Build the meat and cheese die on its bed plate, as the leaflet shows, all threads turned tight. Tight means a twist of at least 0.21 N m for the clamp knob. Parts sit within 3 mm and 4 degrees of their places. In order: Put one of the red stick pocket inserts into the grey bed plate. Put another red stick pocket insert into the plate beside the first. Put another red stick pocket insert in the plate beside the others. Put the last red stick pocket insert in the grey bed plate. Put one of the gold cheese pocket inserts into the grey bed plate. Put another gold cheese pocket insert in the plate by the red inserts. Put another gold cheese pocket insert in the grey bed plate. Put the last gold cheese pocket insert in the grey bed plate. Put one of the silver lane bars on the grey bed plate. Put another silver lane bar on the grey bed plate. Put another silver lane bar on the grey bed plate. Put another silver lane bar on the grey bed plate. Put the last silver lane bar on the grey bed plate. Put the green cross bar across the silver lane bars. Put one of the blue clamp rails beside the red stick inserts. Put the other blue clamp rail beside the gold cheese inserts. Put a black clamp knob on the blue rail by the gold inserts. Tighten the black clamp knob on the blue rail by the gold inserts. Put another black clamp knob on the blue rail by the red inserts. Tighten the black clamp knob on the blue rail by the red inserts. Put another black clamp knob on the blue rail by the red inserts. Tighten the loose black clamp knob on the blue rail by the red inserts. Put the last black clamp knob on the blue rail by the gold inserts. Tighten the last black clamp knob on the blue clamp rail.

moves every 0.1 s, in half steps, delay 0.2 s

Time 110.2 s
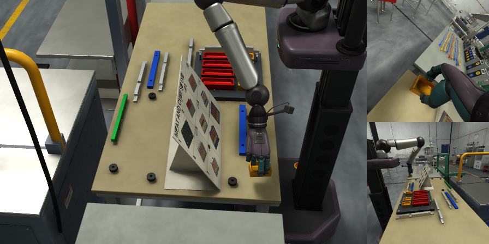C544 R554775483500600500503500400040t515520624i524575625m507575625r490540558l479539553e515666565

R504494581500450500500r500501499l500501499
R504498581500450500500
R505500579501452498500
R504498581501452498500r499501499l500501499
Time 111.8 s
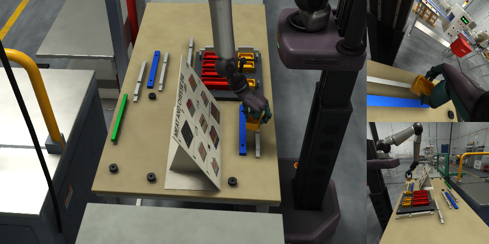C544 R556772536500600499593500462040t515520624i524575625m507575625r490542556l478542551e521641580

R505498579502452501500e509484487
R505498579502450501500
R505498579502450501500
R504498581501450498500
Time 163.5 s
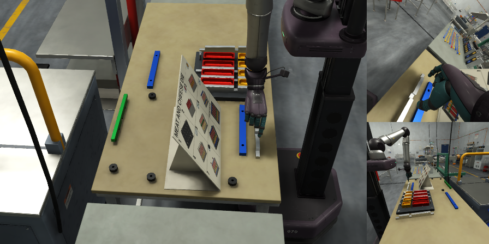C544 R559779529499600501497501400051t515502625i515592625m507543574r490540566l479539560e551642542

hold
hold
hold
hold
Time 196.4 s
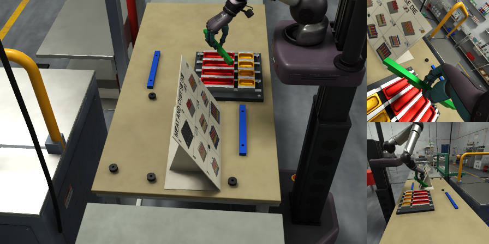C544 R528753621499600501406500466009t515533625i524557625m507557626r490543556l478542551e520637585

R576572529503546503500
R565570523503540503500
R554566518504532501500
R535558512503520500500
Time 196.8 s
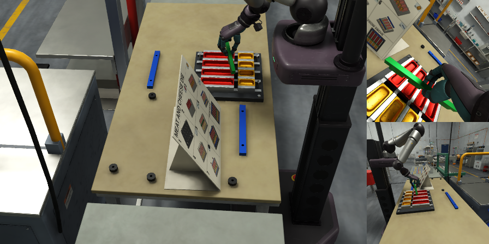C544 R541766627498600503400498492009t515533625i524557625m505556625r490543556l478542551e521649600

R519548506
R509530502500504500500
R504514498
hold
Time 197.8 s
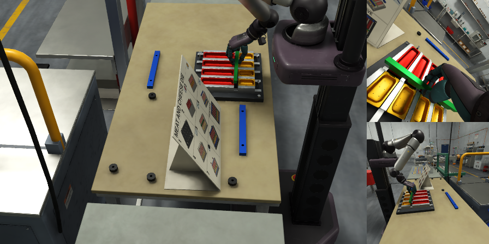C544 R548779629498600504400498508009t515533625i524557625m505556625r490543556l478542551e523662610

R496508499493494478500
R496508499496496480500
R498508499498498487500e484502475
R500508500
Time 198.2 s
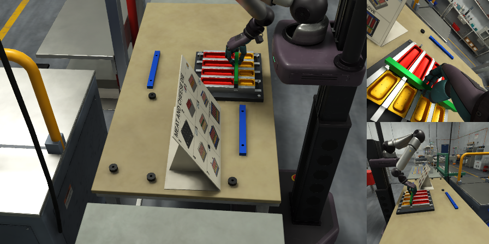C544 R548780629507600501400507505009t515533625i524557625m505556625r490543556l478542551e521661607

R500506500500500497500t500520493
R497502500
R496500499
R496500499
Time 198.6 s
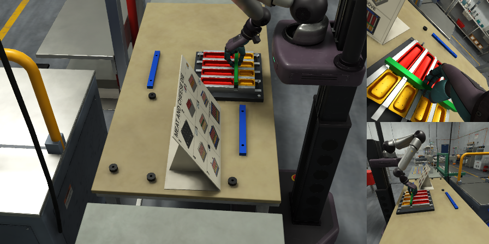C544 R547782629511599500401511504009t515533625i524557625m505556625r490543556l478542551e519662604

R501502498500500506500
R504506498502500510500
R508508499502500515500
R510510498501500517500
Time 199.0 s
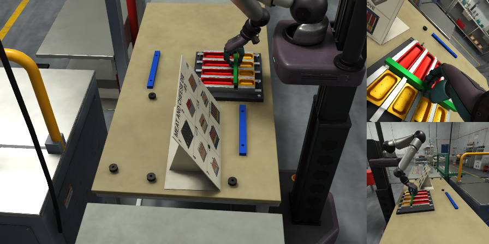C544 R547782629510599500401510505009t515533625i524557625m505556625r490543556l478542551e519662604

R510510498501500517500
R507510498
R504510498500500506500
R503512500500500503500
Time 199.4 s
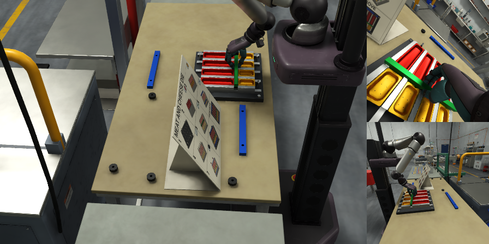C544 R548785629501600501400501505009t515533625i524557625m505556625r490543556l478542551e522666609

R501498498500500500500
hold
hold
hold
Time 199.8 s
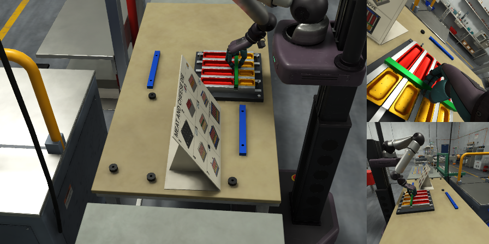C544 R548785629500600501400500505009t515533625i524557625m505556625r490543556l478542551e523667611

Rt499520493
hold
Rt499518494m500489494
R503500500500500503500t500508498i499496499m501495498
Rt500499500i500501500m500501500
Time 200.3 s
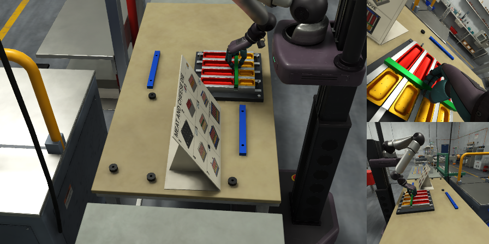C544 R548785629500600501400500505009t514533625i524557625m505556625r490543556l478542551e523667611

Rt500498500i500503500m500503500
Rt500496500i500504500m499504500
Rt500496500
Ri500502500
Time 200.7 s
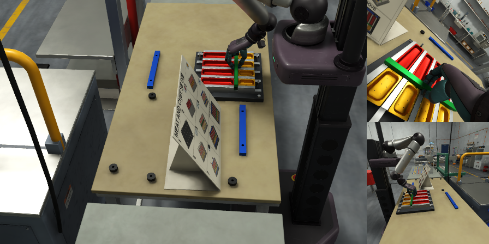C544 R548785629499600501400499505012t515532625i524559625m505559625r490543556l478542551e523667611

Rt500496500
hold
hold
hold
R497478500
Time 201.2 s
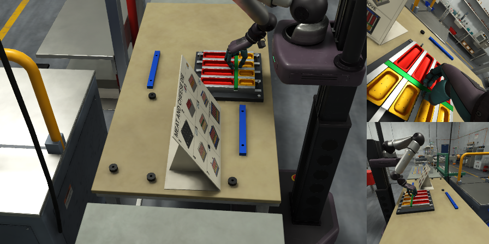C544 R548785629499600501400499505019t515528624i524562625m504561625r490543556l478542551e523667611

R486458501t500492500i500507500m500508500r500499502l500499501
R452448509i500509500m501510500r500500504l500498504
R417456515t500496500r500499504l500499503
R385472521500502500500m501504500l501499505e475446435
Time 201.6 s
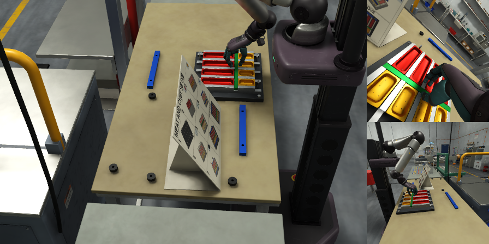C544 R546781629499600501400499505027t515524624i524565625m504565625r490542557l478541552e523664610

R370486524m501501500r500497504l501499504e473460434
R364494524t500501500r500498504l501499504
R364496524500502500500r500499505l500500502
R364498524r500500502l500500502
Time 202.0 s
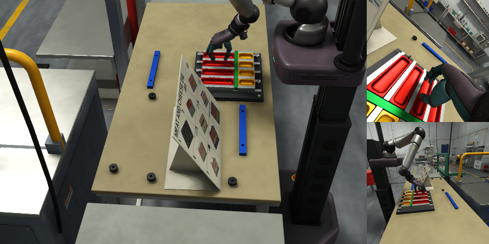C544 R527777633500600501400500505035t515521624i524571625m506571625r490540562l479539557e519655601

R366498526500502500500r500500502l500500501
R364498527500502500500e485504471
R363498526500502500500e486510474
R366498526e486518480
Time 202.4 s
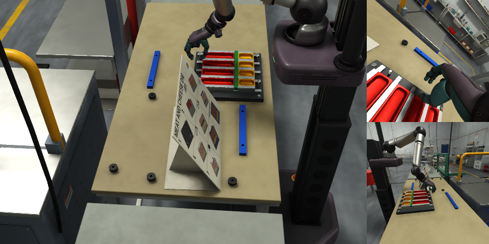C544 R504776638500600500400500506034t515522624i524571625m506571625r490540566l478539560e517652594

R364498524502504501500e488524487
R366498526e488532492
R367500524e489542498
R380518522500502500500e489560504
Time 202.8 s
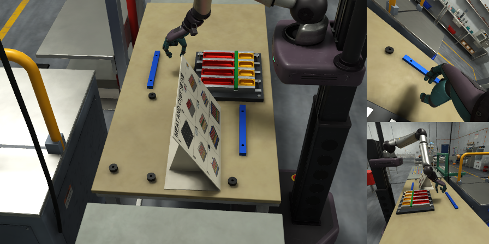C544 R480777642501600500400501508034t515522624i524571625m506571625r490540566l478539560e514655590

R398536519
R433548513
R466548508
R492534503
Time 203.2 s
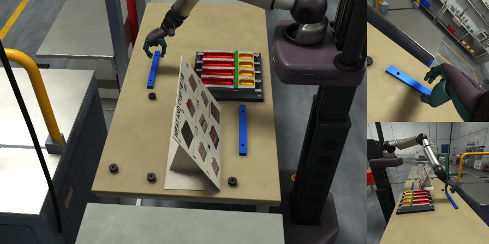C544 R460780646501600500400501509034t515522624i524571625m506571625r490540566l478539560e513664590

hold
hold
hold
R501512498500502503500
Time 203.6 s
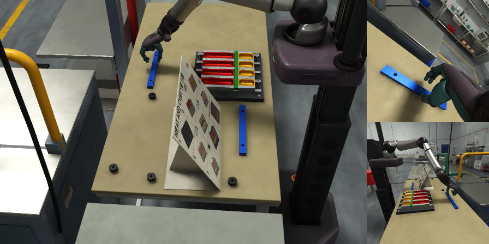C544 R457786647501600500400501509034t515522624i524571625m506571625r490540566l478539560e512671592

R501528498
R501542498
R501548498
R501544498
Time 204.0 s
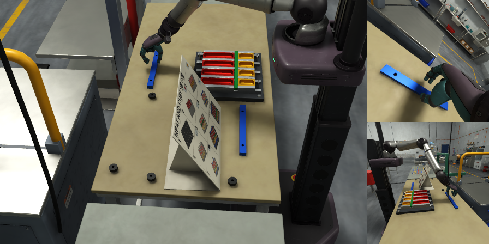C544 R457789647500600500400500510034t515522624i524571625m506571625r490540566l478539560e513673593

R504536498
R503522500
hold
hold
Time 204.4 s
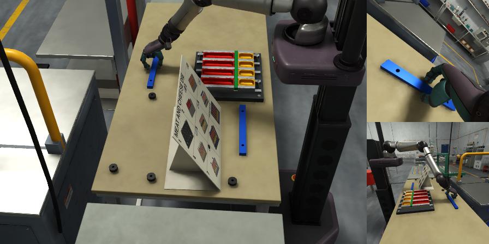C544 R457796646500600500400500510034t515522624i524571625m506571625r490540566l478539560e513679595

Rt500505500i500496500m500495500
hold
Rt500505500i500496500m500495500
Rt500504500i500496500m500495500
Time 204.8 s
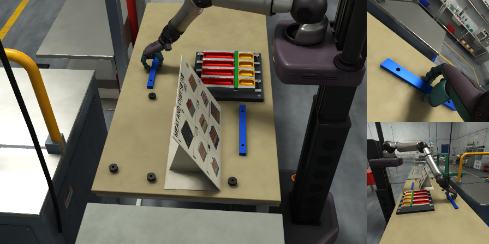C544 R457797647499600500400499510030t515524624i524569625m506569625r490540566l478539560e513680595

Rt500499500i500496500m500495500
Rt500499500i500496500m500494500
Ri500495500m500500499
Ri500495500
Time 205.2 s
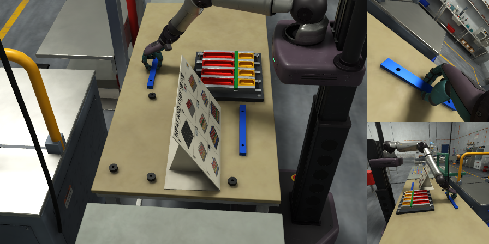C544 R457797647499600500400499510023t515526625i524564625m506564626r490540566l478539560e513680595

Rt500502500i500499500m500499499
Rt501511498i499497499m500493499r500500499l501500499
Rt502520495i498493497m500489497r500500497l501500497
Rt503525492i498489496m499488495
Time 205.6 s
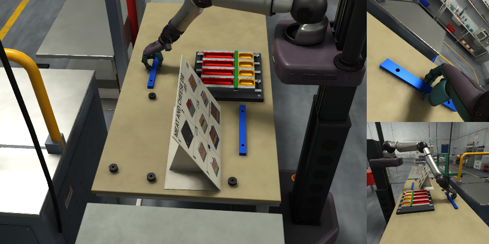C544 R457797647499600500400499510023t515525625i524562626m506563625r490540566l478539560e513680595

R501494498r500500497l501500497
R501476498t502524492i499489496m499488495r500500497l501500497
R501452498
R501418498r500500497l500500498
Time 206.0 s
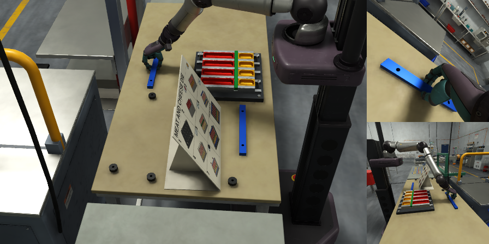C544 R457797647500600500400500510019t515527624i523561625m506561625r490540563l479539556e513680595

R508392497r500500497l500500498
R535390491
R564406482r500501498l500501498
R598440474
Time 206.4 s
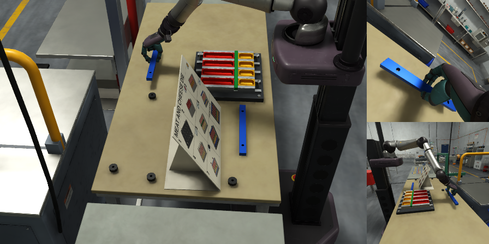C544 R458784646499600500400499510019t515527624i524561625m506562626r490539559l479539553e513671593

R617470467e509438484
R628490464m500487494r500501499l500501499e508458488
R631498463
R631500463
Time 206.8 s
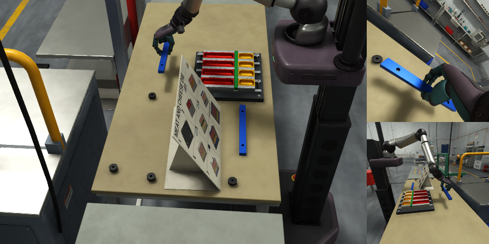C544 R473774642499600500401499510019t515527624i524561625m506562626r490540558l479540552e514655589

R630500465r499501499l500501499
R620504467
R603508471
R574518480m498487494r500502499e498518511
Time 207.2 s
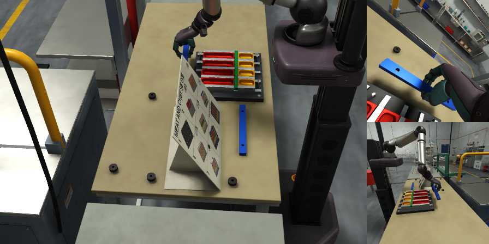C544 R495774636499600500400499510019t515527624i524561625m508561625r490541557l478541551e515650589

R546526487
R522522493
hold
hold
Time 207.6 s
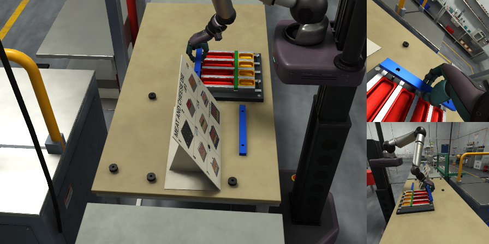C544 R507778633499600500400499510019t515527624i524561625m507561625r490543556l478542550e516652591

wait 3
R500498500
R499502502503500500500
R499506502504502498500
R499510502
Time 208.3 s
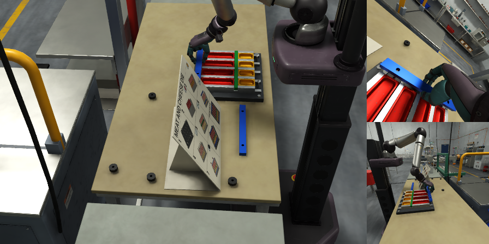C544 R508779633499600500400499510019t515527624i524561625m506561625r490543556l478542550e515653592

R499510502
R502510501
R502510501
R503510500
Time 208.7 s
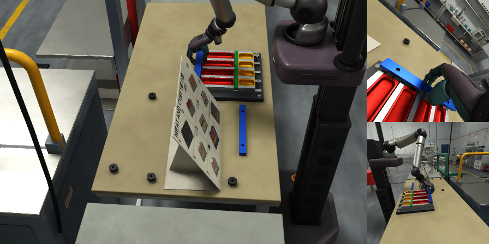C544 R507781633500600502401500511019t515527624i524561625m506561625r490543556l478542550e515655591

R501510498
R501510498
R501510498
R503508500
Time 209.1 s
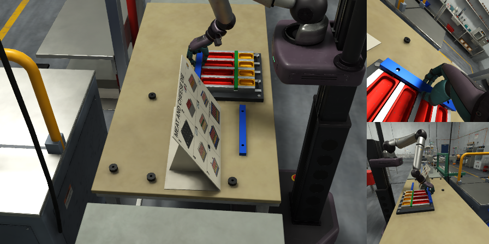C544 R507783633500600502401500511019t515527624i524561625m506561625r490543556l478542550e514657592

R503508500
R503508500
R501508498
R501498498
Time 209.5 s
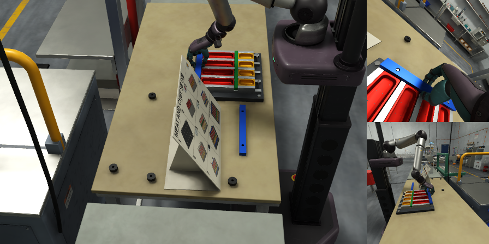C544 R507785633500600502401500511019t515527624i524561625m506561625r490543556l478542550e514658592

hold
hold
hold
hold
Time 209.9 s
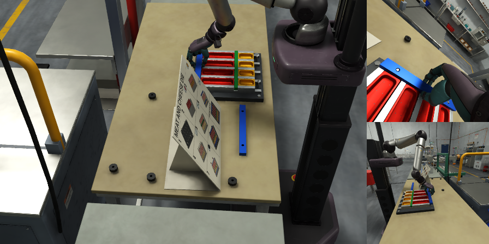C544 R507785633501600502401500511019t515527624i524561625m506561625r490543556l478542550e514658592

hold
Rt501514496i499494498m499491496
Rt500502500i500499500m500498500
Rt500498500i500502500m500502500
Rt500497500i500504500m500504500
Rt500496500i500505500m500505500
Rt500498500i500505500m500506500r500499502l500499501
